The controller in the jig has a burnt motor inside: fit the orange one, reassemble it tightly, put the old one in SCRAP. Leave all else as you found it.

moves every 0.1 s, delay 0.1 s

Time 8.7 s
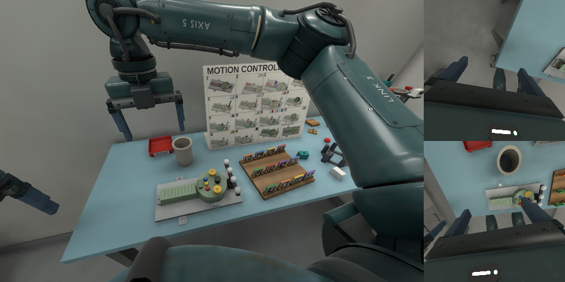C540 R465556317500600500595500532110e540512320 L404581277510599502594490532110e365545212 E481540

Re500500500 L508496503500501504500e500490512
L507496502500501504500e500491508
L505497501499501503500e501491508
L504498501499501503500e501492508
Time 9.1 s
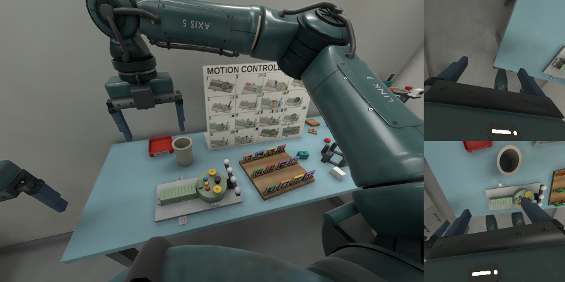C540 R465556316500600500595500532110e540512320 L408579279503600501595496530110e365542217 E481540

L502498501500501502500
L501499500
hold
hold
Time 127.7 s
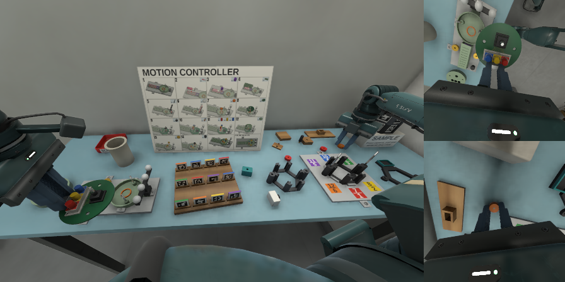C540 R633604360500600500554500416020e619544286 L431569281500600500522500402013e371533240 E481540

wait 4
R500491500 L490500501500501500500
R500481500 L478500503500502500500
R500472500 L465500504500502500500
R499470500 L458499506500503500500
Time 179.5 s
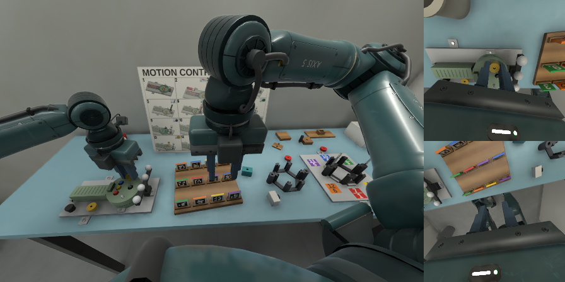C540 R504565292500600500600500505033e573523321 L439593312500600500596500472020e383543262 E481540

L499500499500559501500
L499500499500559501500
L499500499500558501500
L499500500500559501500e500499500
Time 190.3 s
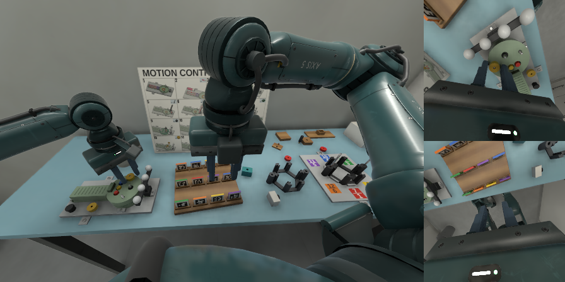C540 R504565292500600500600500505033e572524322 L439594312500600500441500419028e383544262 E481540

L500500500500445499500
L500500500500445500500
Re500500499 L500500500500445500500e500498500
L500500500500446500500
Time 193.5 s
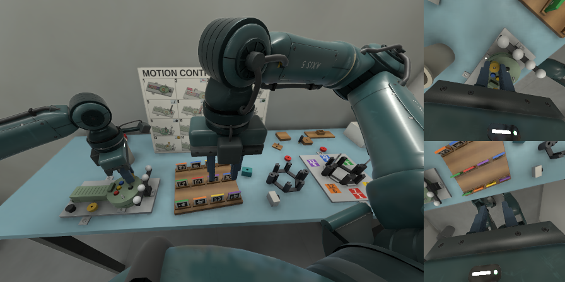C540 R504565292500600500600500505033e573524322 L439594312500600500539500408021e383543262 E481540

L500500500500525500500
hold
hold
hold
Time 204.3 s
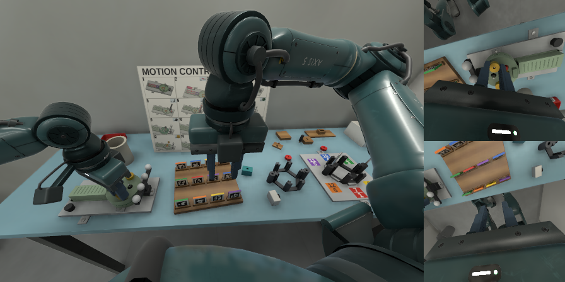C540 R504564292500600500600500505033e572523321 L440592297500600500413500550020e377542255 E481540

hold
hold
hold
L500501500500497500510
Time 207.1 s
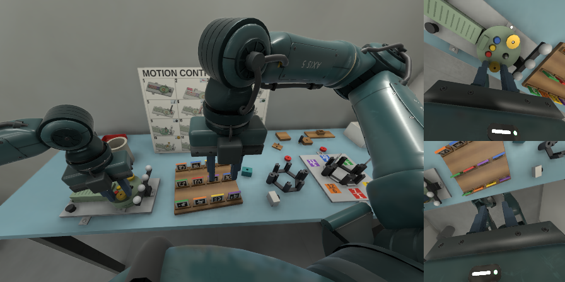C540 R504565292500600500600500505033e573523321 L439593297500600499589500546028e377540255 E481540

L500500500500441500500
L500499500500441500500
L500500500500446500500
L500500500500465500500
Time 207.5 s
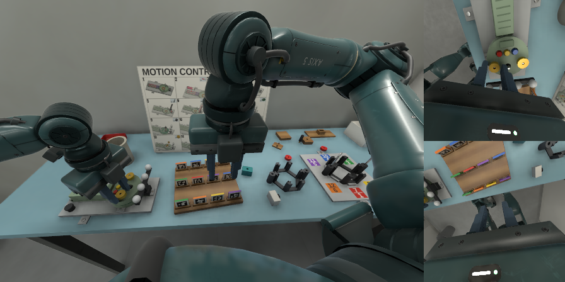C540 R504564292500600500600500505033e573523321 L439592297500600499525501597028e378537255 E481540

hold
hold
L500500500500500500500
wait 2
L500500500500503500484
L500500500500508500500
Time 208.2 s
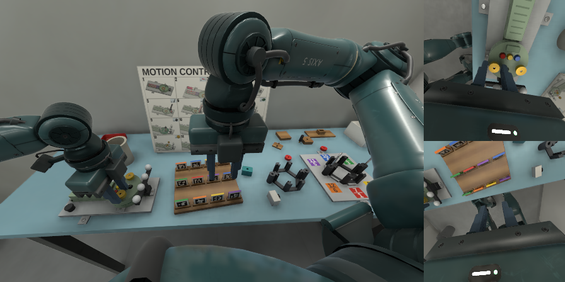C540 R504564292500600500600500505033e573523321 L439592297500600499504501600028e377537255 E481540

L500500500500527500500e500498500
L500500500500546500500
L500500500500557500500
L501500500500559500500
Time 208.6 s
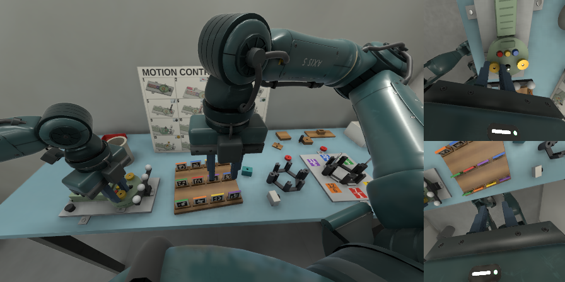C540 R504564292500600500600500505033e573523321 L439592297500600499539501592022e377537255 E481540

L500500500500559500500e501501501
L500500499500558500500
L500500499500558500500
L500500499500559500500
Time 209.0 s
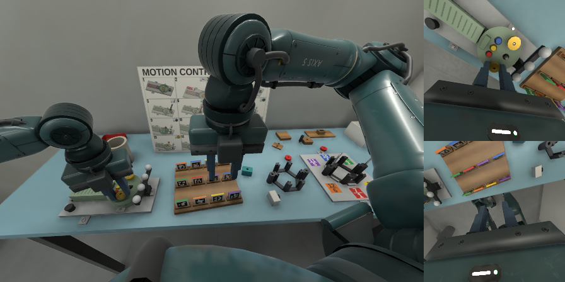C540 R504564292500600500600500505033e573523321 L440592297500600500594500533022e377538255 E481540

L500500499499559500500e501500501
L500500499499559500500
L500500499499558500500
L500500499499558500500
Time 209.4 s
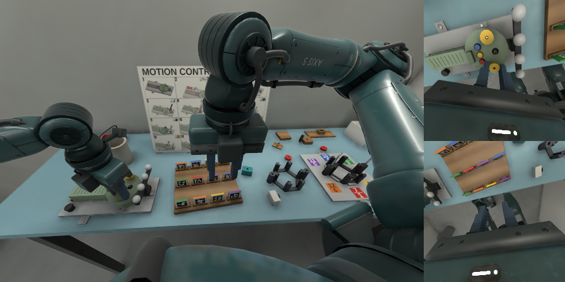C540 R504564292500600500600500505033e573523321 L440592297500600500587500451022e378539255 E481540

L500500499499558500500e500499500
L499500499499559500500
L499500499499559500500
L499500500499558500500
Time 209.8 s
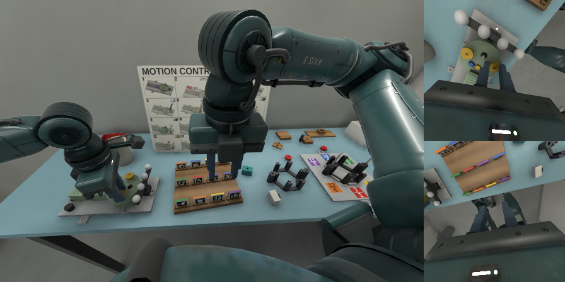C540 R504564292500600500600500505033e573522321 L440592297500600500522500403022e377539255 E481540

L499500500499558500500e501501501
L499500500499558500500
L499500500499558500500
L499500500500559500500e500501500
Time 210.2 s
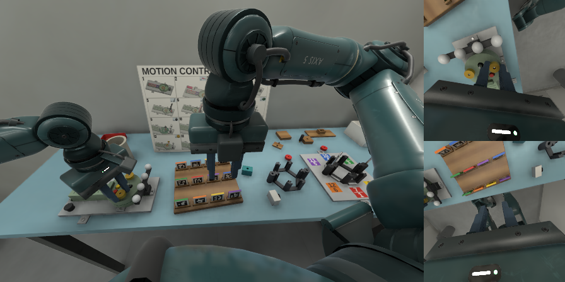C540 R504563292500600500600500505033e573522321 L440592297500600500443500418022e377540255 E481540

L500500500500559500500
L500500500500559500500
L500500500500558500500
L500500500500558500500e500499500
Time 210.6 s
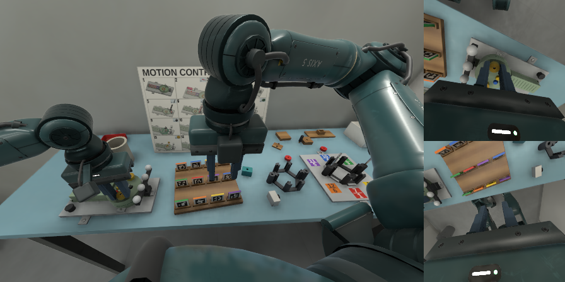C540 R504564292500600500600500505033e573523321 L440592297500600499401500488022e377542255 E481540

L500500500500559500500
L500500500500555500500
L501500500500536500500
hold
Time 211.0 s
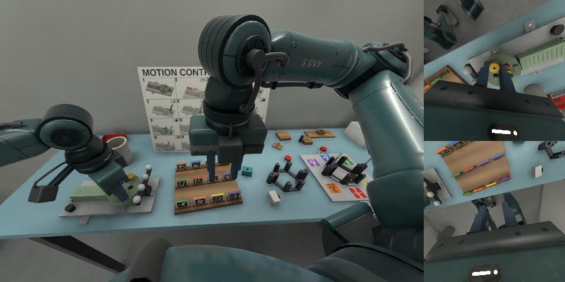C540 R504564292500600500600500505033e573523321 L440593297500600499423500564022e377543255 E481540

hold
L501500500500500500500
hold
L501500500500499500510
L501500500500497500506
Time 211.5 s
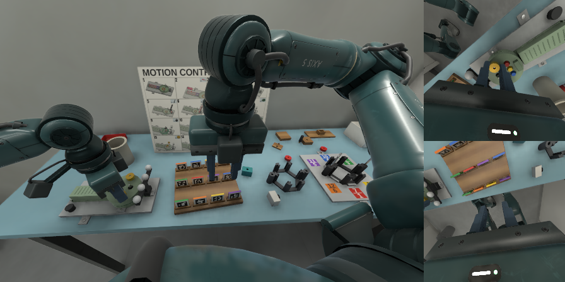C540 R504564292500600500600500505033e573523321 L440593297500600499432500573022e378543255 E481540

L500500500500491500500
L500500500500472500500
L500500500500453500500e499497499
Re499503501 L500500500500444500500
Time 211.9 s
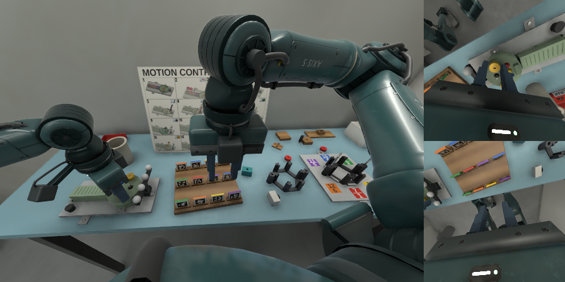C540 R504564292500600500600500505033e573523321 L440593297500600499415501552028e378543255 E481540

L500500500500442500500
L500500500500441500500e499497499
L500499500500442501500
L500500500500442501500
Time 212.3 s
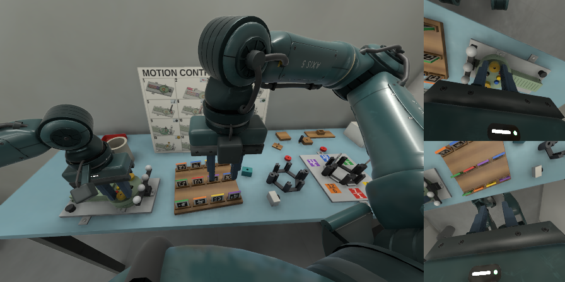C540 R504565292500600500600500505033e572524322 L440593297500600499404500473028e377543255 E481540

L500501500500441500500
L500500500501441500500e500497499
L500500500500442500500
L500500500500441500500
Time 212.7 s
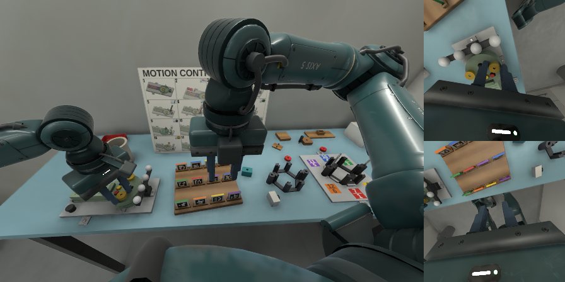C540 R504565292500600500600500505033e572523322 L440593297500600500456500410028e377541255 E481540

L500499500500441500500
L500500500500442500500e499497499
L500500500500442500500
L500500500500441500500
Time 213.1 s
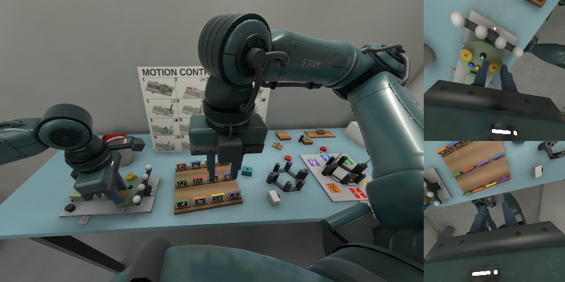C540 R504564292500600500600500505033e572524322 L440592297500600500537500407028e377540255 E481540

L500500500500441500500
L500500500500441500500e499496499
L500500500500442500500
L500500500500442500500
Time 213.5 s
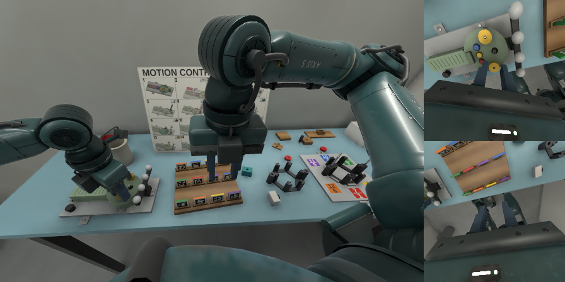C540 R504565292500600500600500505033e572524322 L440593297500600500594500466028e377540255 E481540

L500500500500442500500
L500500500500442500500e499496499
L500500500500442500500
L500500500500442500500
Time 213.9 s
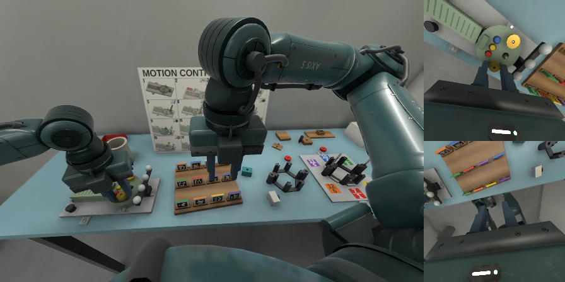C540 R504565292500600500600500505033e572524322 L440593297500600500588500547028e377540255 E481540

L500500500500441500500
L500500500500441500500e501495500
L500500500500445500500
L500500500500465500500
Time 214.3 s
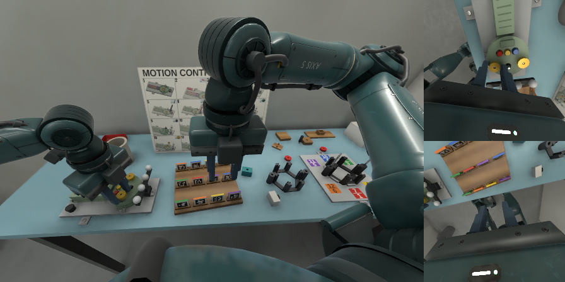C540 R504565292500600500600500505033e572523322 L440593297500600499524501597028e378538255 E481540

hold
L500500500500498500500
hold
L500500500500501500485
L500500500500503500500
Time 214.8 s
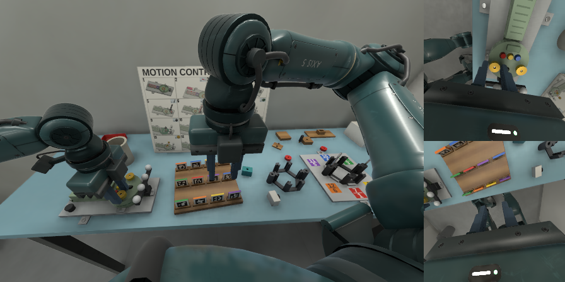C540 R504564292500600500600500505033e572524322 L440592297500600499503501600028e378537255 E481540

L500500500500509500500
L500500500500528500500
L500500500500547500500
L500500500500556500500
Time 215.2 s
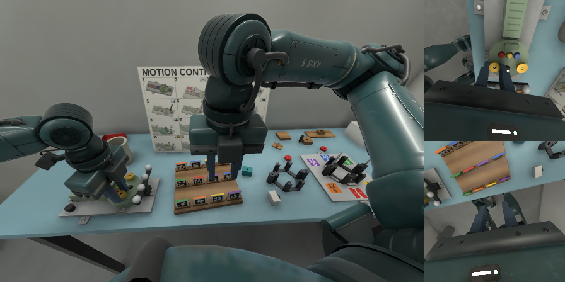C540 R504564292500600500600500505033e572524322 L440592297500600499521501598022e378537255 E481540

L500500500500558500500e500500500
L500500500500559500500
L500500500500558500500
L500500500500559500500
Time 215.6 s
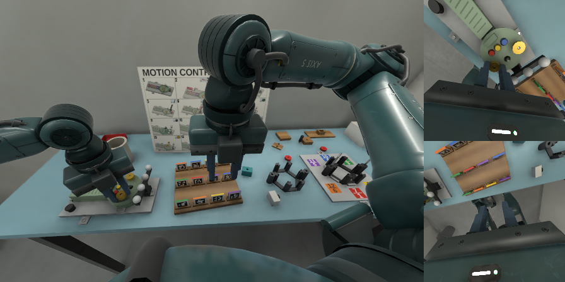C540 R504564292500600500600500505033e572524322 L440593297500600500586500552022e377538255 E481540

L500500500499559500500
L500500500499559500500e501500501
L500500500500558500500
L500500500500558500500
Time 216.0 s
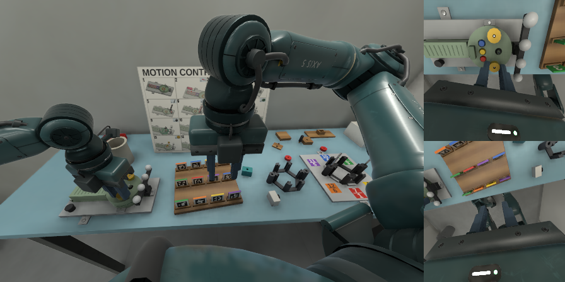C540 R504564292500600500600500505033e572523322 L440592297500600499595500470022e378539255 E481540

L500500500500558500500e501501501
L501500500500559500500
L501500500499559500500
L501500500499558500500
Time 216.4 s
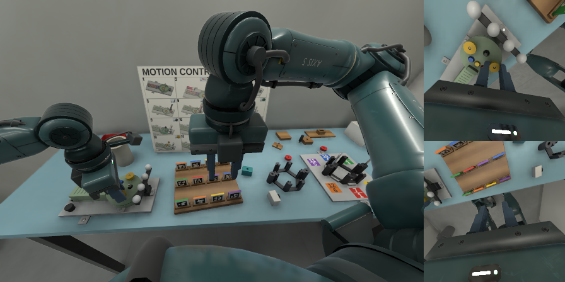C540 R504564292500600500600500505033e572523322 L440592297500600500542500409022e377540255 E481540

L501500500499558499500e501500501
L500500500499559499500
L500500500500559500500
L500500500500559500500
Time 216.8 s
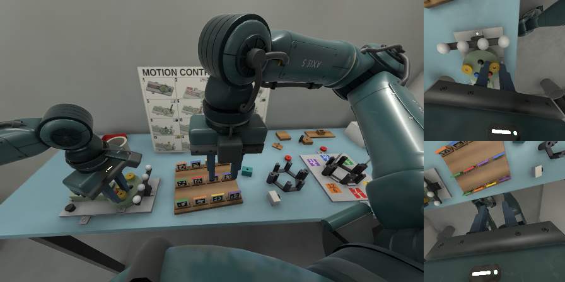C540 R504564292500600500600500505033e572524322 L440593297500600499461499408022e378541255 E481540

L501500500500558500500e501500501
L501500500500559500500
L500500499500559500500
L500500499500559500500
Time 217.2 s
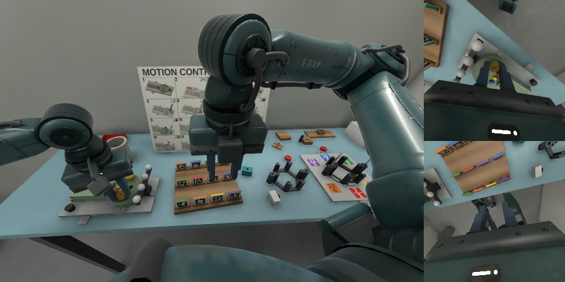C540 R504564292500600500600500505033e572524322 L440592297500600500405500467022e378541255 E481540

L500500499499559500500e501499501
L500500499499559500500
L500500499500554500500
L500500499500535500500
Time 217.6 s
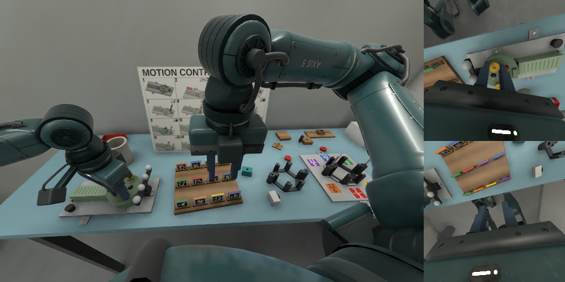C540 R504564292500600500600500505033e572524322 L440593297500600499413500549022e377542255 E481540

L500500499500514500500
hold
hold
L500499499500497500510
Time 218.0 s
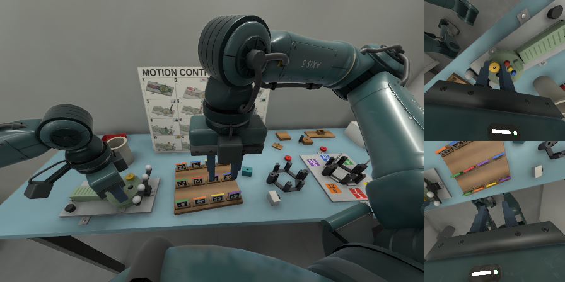C540 R504565292500600500600500505033e572524322 L440593297500600500432500573022e377543255 E481540

L500499499500491500506
L500500500500472500500
L500500500500453500500e500498500
L500500500500444500500
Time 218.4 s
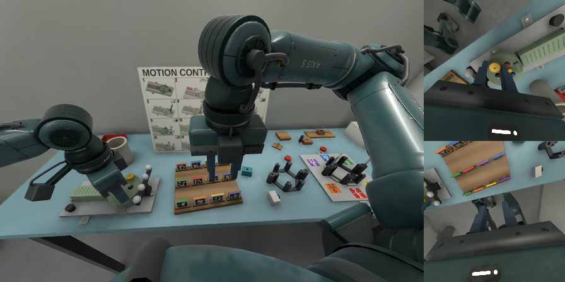C540 R504565292500600500600500505033e572524322 L440593297500600500420500560028e377543255 E481540

L500500500500442500500
Re500500499 L500501500500441500500e500497500
L500500500500441500500
L500499500500441500500
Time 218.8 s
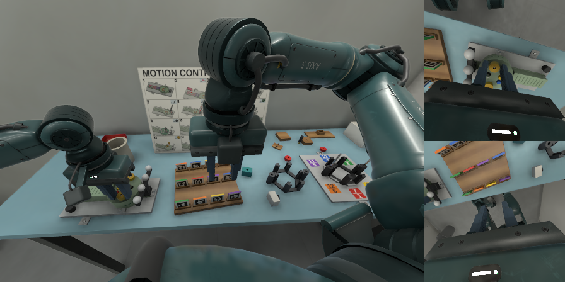C540 R504565292500600500600500505033e572524322 L440593297500600499401500483028e377542255 E481540

L500499500500441500500
L500500500500441500500e500497500
L500500500500442500500
L500500500500442500500
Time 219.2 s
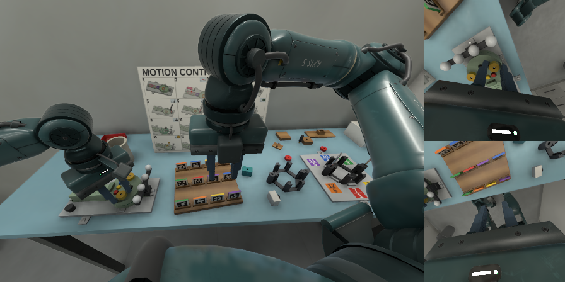C540 R504564292500600500600500505033e573523322 L440593297500600500447500415028e377542255 E481540

L500501500500442500500e502496501
L500500500500441500500
L500499500500441500500
L500499500500441500500
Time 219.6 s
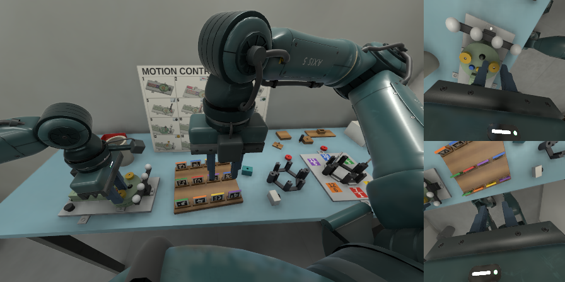C540 R504564292500600500600500505033e572523321 L440592297500600500527500404028e377539255 E481540

L500501500500441500500
L500501500500442500500
L500500500500442500500e500495500
L500500500500442500500
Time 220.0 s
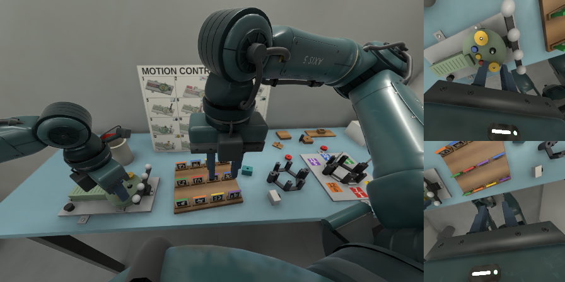C540 R504563292500600500600500505033e572523321 L440592297500600500590500456028e377539255 E481540

L500500501500441500500
L500501500500441500500
L500500500500442500500
L500500499500442500500e500495499
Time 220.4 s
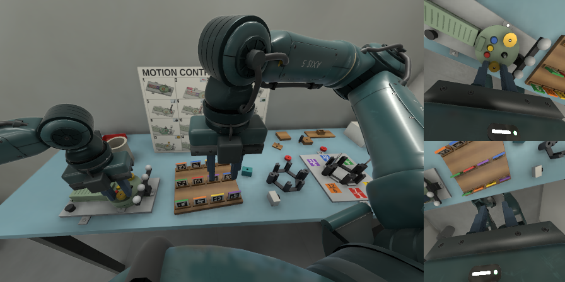C540 R504565292500600500600500505033e573523322 L440593297500600499593500537028e378539255 E481540

L500500500500442500500
L500499500500441500500
L500499500500445500500
L500500500500464500500
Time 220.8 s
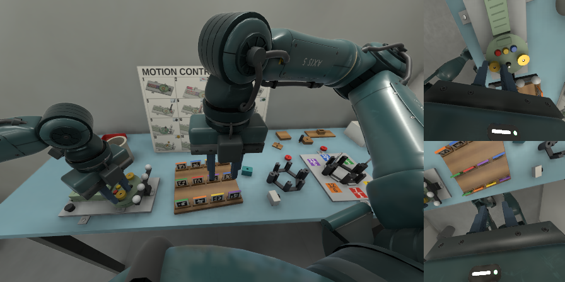C540 R504564292500600500600500505033e572523321 L440592297500600499535501594028e378537255 E481540

hold
hold
hold
L500500500500503500485
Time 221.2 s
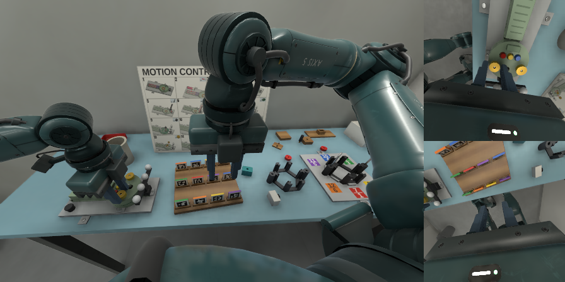C540 R504564292500600500600500505033e572523321 L440592297500600499504501600028e378537255 E481540

L500500500500509500500
L500500500500528500500
L500500500500547500500e501499501
L500500500500556500500
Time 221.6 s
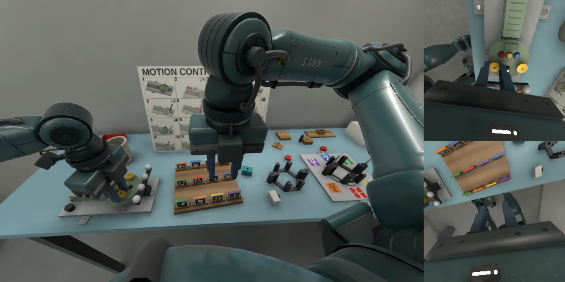C540 R504564292500600500600500505033e572523321 L440592297500600499522501598022e378538255 E481540

L500500500500558500500
L500500500500558500500
L500500500500558500500e500501500
L500500500500558500500
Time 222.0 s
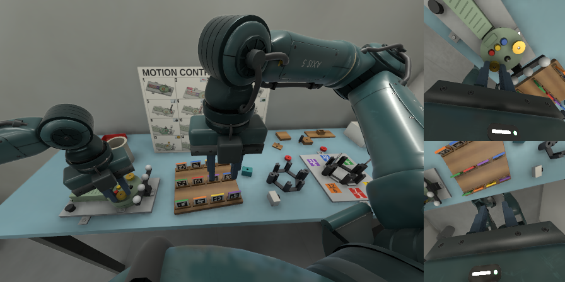C540 R504565292500600500600500505033e572523322 L440593297500600499586501551022e378539255 E481540

L500500500500559500500
L500500500499558500500
L500500500499558500500e501500501
L500500500499559500500
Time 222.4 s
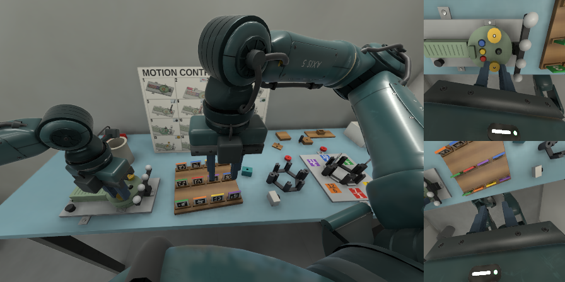C540 R504565292500600500600500505033e573523322 L440593297500600500596500471022e377540255 E481540

L501500500500559499500
L501500500500559499500
L501500500499559499500e501500501
L501500500499559500500
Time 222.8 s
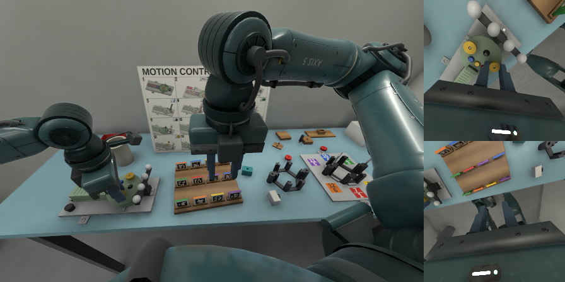C540 R504564292500600500600500505033e573523321 L440592297500600500542500409022e378540255 E481540

L501500500499559500500
L501500500500558500500
L501500500499559500500e499501500
L501501499499559500500
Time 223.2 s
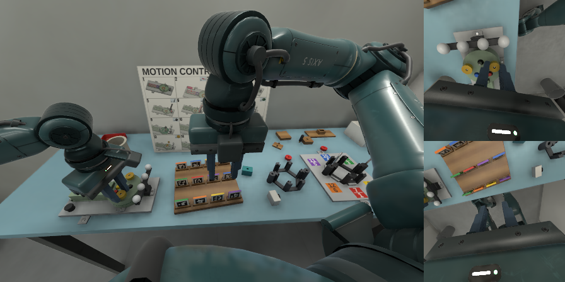C540 R504564292500600500600500505033e573523321 L440592297500600500461500408022e378541255 E481540

L501501499499559500500
L501501499499559500500e501500501
L501501499499558500500
L500501499499558500500
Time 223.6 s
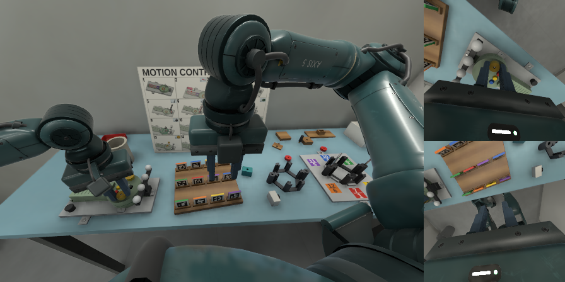C540 R504564292500600500600500505033e573523321 L440592297500600500405500468022e378541255 E481540

L500501499499558500500
L500501499500559500500e499500499
L500501499500556500500
L500501499499535500500
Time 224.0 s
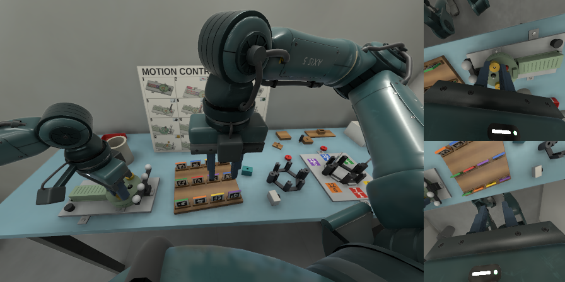C540 R504564292500600500600500505033e572523321 L440592297500600500413500549022e378542255 E481540

L500501499499514500500
hold
hold
L500501499500496500510
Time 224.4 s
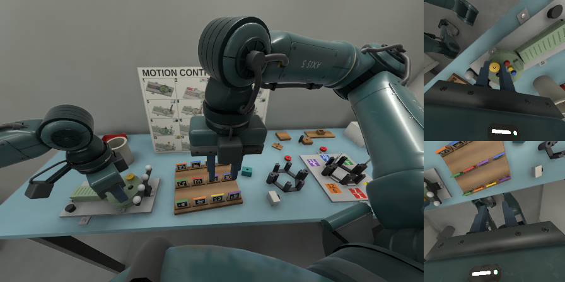C540 R504565292500600500600500505033e572523322 L440593297500600500433500574022e378543255 E481540

L500501499500490500506
L500501500500472500500
L500500501500454500500
L500499500500444500500e499496499
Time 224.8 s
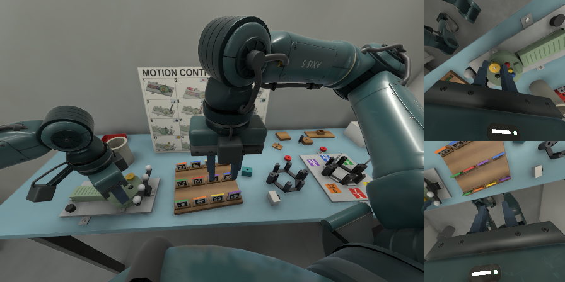C540 R504565292500600500600500505033e573523322 L440593297500600500420500560028e378543255 E481540

L500499500500441500500
L500500500500441500500
L500501500500441500500
Re500500499 L500500500500442500500e500497499
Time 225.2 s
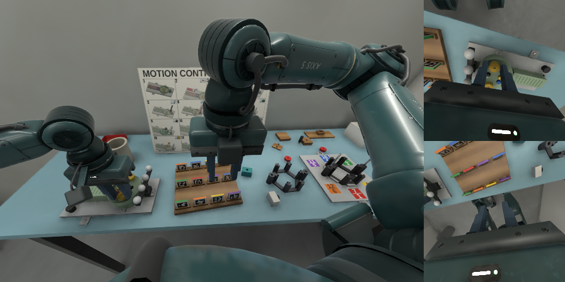C540 R504565292500600500600500505033e572524322 L440594297500600499401500483028e378543255 E481540

L500500500500442500500
L500500500500441500500
L500499500500441500500
L500500500500441501500e501496501
